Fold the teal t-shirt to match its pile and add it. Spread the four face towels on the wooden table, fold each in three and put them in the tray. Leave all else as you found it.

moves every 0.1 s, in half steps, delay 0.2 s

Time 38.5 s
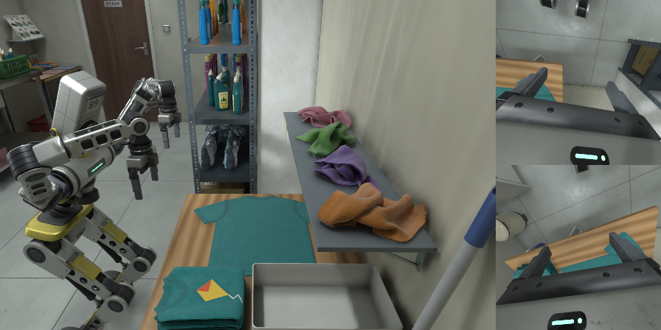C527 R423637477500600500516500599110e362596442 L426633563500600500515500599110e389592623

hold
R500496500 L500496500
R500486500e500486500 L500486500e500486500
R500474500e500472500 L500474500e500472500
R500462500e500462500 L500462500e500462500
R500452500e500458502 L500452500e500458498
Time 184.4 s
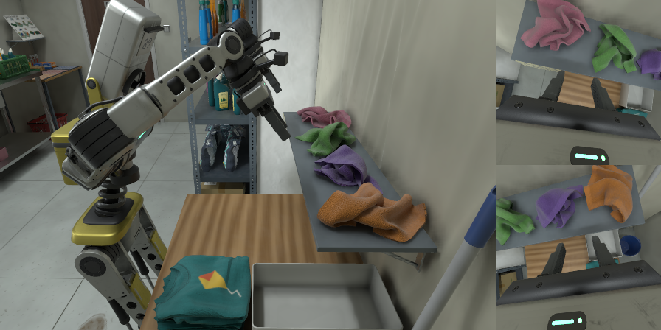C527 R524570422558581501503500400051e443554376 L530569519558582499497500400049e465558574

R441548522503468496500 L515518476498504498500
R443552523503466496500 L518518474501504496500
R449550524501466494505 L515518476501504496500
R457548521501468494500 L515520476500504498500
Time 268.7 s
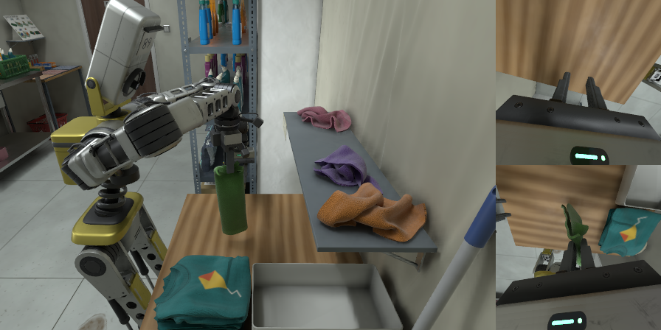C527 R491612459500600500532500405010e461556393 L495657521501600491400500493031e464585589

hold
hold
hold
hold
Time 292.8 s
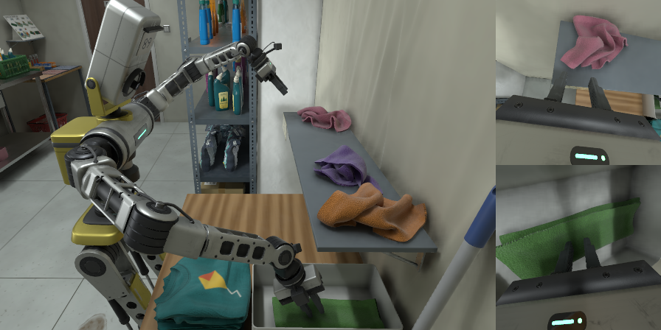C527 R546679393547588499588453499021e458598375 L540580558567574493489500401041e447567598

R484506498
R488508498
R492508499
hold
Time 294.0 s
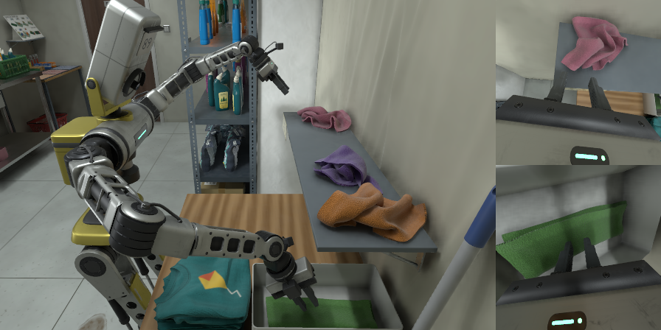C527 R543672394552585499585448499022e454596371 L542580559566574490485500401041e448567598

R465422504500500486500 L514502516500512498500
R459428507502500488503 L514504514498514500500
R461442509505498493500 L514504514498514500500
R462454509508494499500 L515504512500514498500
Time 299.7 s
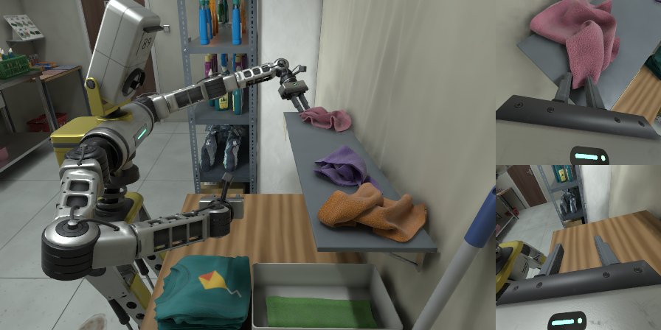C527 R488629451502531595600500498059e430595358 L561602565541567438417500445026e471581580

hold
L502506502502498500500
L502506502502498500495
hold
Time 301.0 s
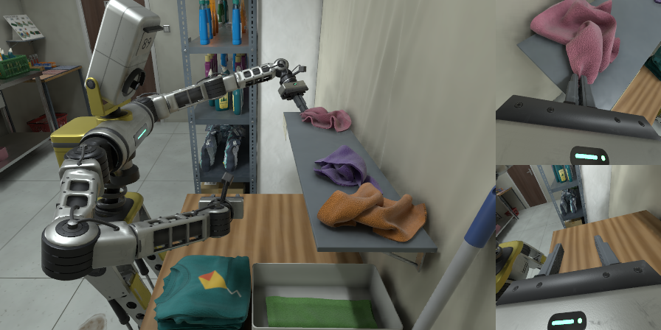C527 R488629451502531595600500498059e430595358 L561602565541566438417499444004e471581580

hold
hold
hold
L500498500
L498486498502498502500
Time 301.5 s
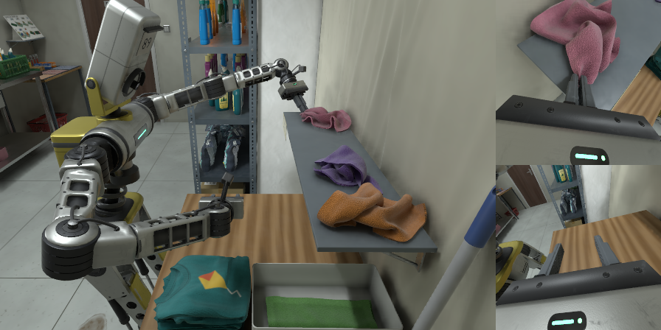C527 R488629451502531595600500498059e430595358 L561602565542566438417500444004e470581581

L497474496
L495464493500496500500
L495458491
L493454493500494498500
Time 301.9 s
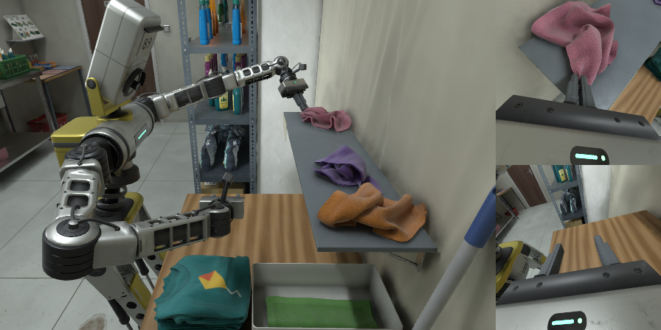C527 R488629451502531595600500498059e430595358 L561599564542567439417500444004e470580581

L493454489500494500500
L491454489498494500500
L492454487498492498500
L491454489498490498500
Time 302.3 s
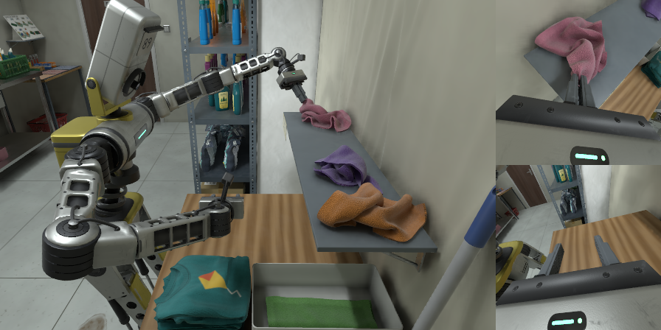C527 R488629451502531595600500498059e430595358 L559590562544567440420500440004e468576582

L491454489498488498500
L490456487498488498500
L488456486498490498500
L488456486498490498500
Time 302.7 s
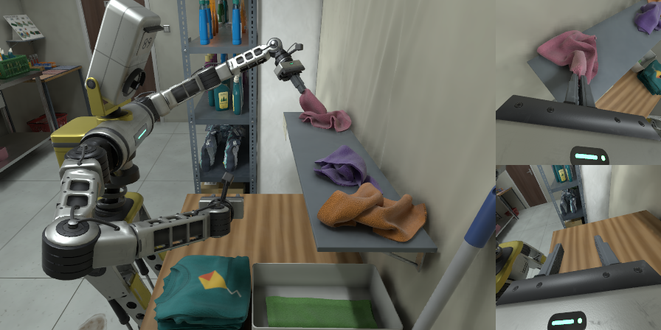C527 R488629451502531595600500498059e430595358 L557580560549566443424500435004e464572585

L488456486498488498500
L488456486498488498500
L486456486498488498500
L486456484498490500500
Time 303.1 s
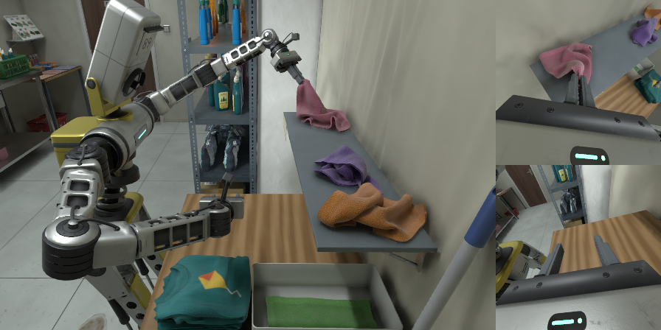C527 R488629451502531595600500498059e430595358 L555570557554564446429500429004e461569587

L486456484498490500500e486474498
L486458482498488498500
L486458484498488498500
L486458484498490498500
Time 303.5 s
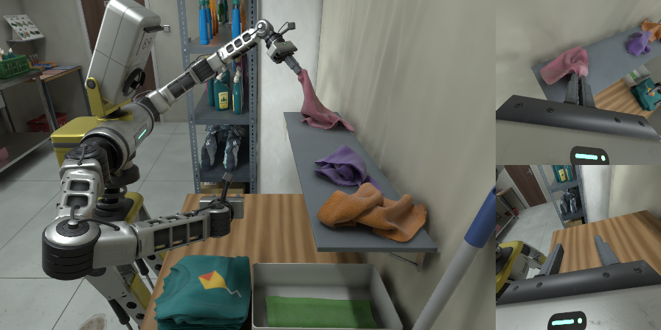C527 R488629451502531595600500498059e430595358 L551561553559563450435500424004e458564588

L486456482498490498500
L484454482498488498500
L484452484498488498500
L484450484498490498500
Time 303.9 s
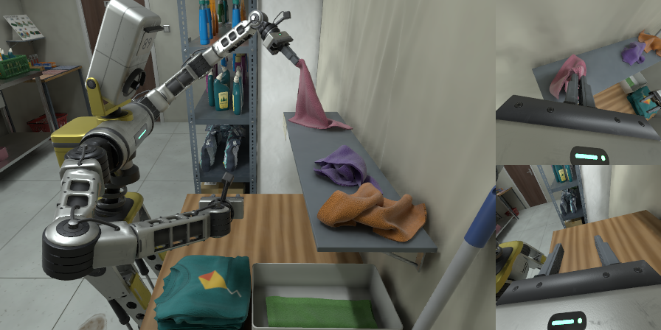C527 R488629451502531595600500498059e430595358 L548551550564561454442500419004e456560587

L486448482498490498500
L486448482500488498500
L484450482500488498500
L482450482498488498500
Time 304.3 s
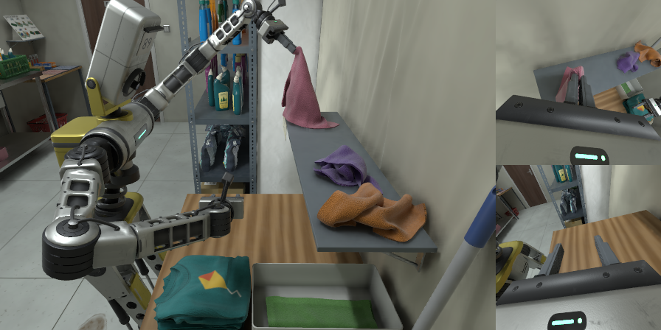C527 R488629451502531595600500498059e430595358 L545540546568560458448500415004e455554584

L482454482498490498500
L482460482498490498500
L483468480498488498500
L481474479500488498500
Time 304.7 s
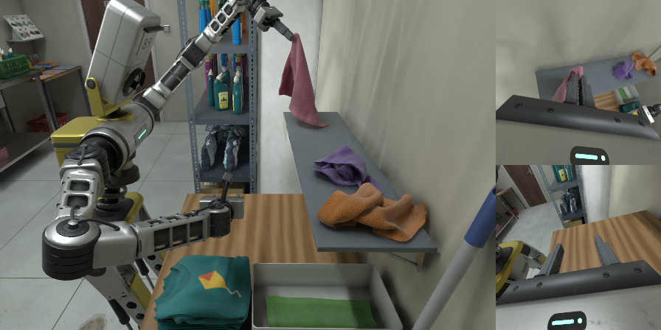C527 R488629451502531595600500498059e430595358 L541530542572559464455500411004e453548580

L479484479500490500500
L477492479500490502500
L472500480501488506500
L469506478503488510500
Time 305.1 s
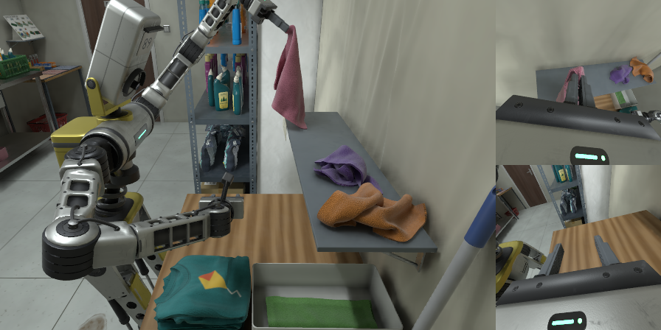C527 R488629451502531595600500498059e430595358 L537524537576558469462500407004e451544578

L465512475504488513500
L463516475504488513500e485482490
Re502494500 L461520475502488512500e485482492
L461520475502488512500
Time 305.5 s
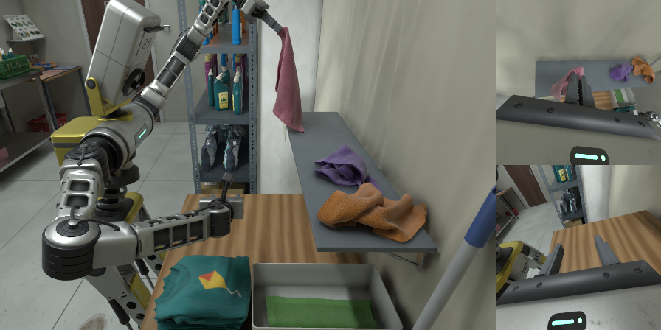C527 R488629451502531595600500498059e430595358 L531525533575562476469499405004e449541576

L461522477502488512500
L462522479504488513500
L464522481504490515500
L466524481502492514500
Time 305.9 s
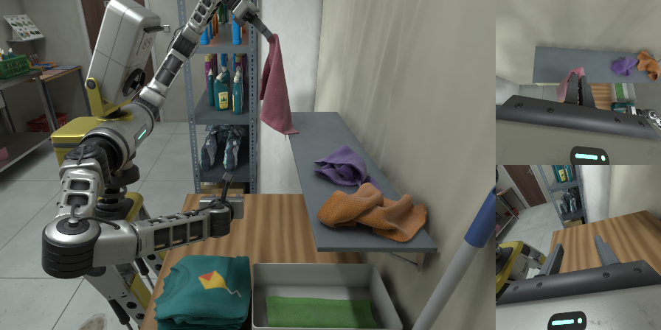C527 R488629451502531595600500498059e430594358 L522530527570570485479499402004e446539575

L468526484500494514500
L468526486502494516500
L468528484502496516500
L468532484502496516500
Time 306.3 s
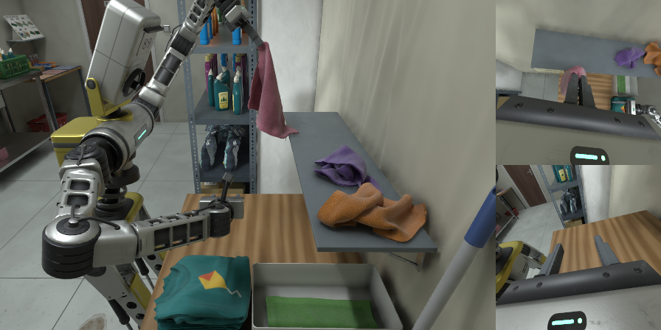C527 R488629451502531595600500498059e430594358 L515534524564576490485500401004e445537574

L470534486500496516500
L470536486502494516500
L470538486502494516500
L470540486502496516500
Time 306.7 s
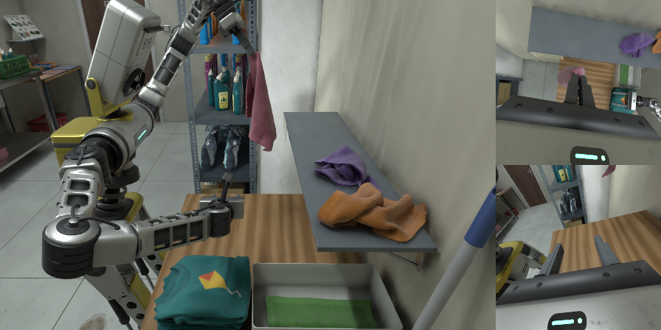C527 R488629451502531595600500498059e430594358 L507542520553584493488499401004e445537573

L471540488500496516500
L471542490500496516500
L471544490502496516500e499502504
L471546490502494516500
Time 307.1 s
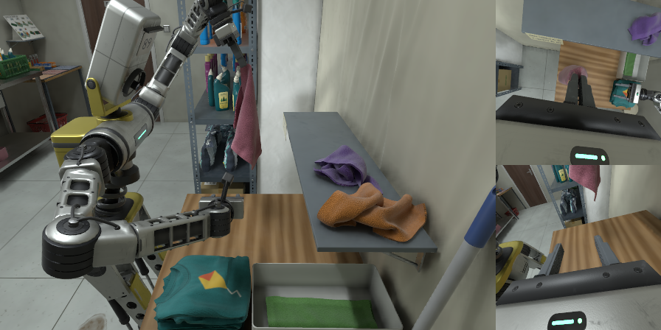C527 R488629451502531595600500498059e430594358 L501550517543590496492499400004e446537573

L471548490502494516500
L475550493500496516500
L476546495500496516500
L478542495500496514500
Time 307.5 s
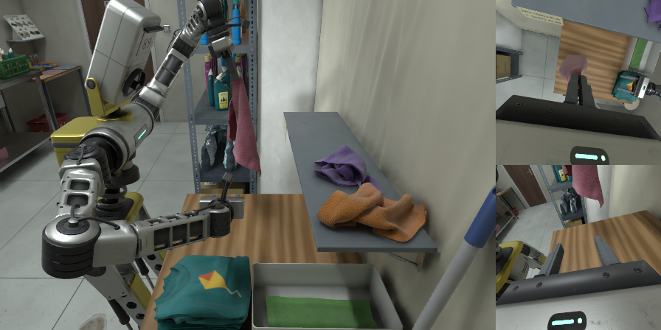C527 R488629451502531595600500498059e430594358 L494560515532595498495500400004e447538574

L482534496501496510500
L488526498501498508500
L494514499
hold
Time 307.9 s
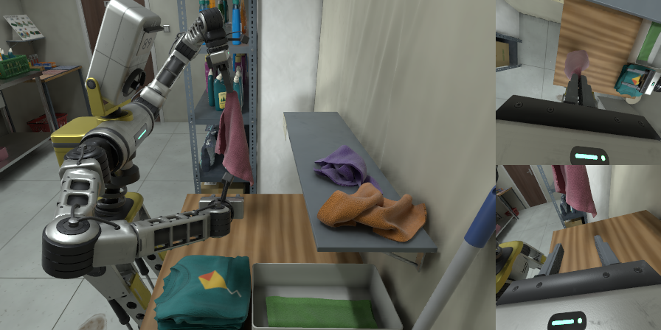C527 R488629451502531595600500498059e430594358 L490569514523597499498500400004e448541576

hold
hold
hold
hold
